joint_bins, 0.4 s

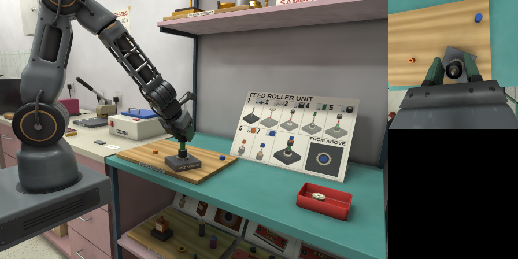R joints 31 7 135 78 22 73, 446 -151 991, 63 5 -78, 9 -100 1, 44. Torso joints 508. Base. Camera -189 -694 1208, 77 60 -23, 62 -78 2

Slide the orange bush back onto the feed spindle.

128 121 126 106 131 152 120 128 128 128 128
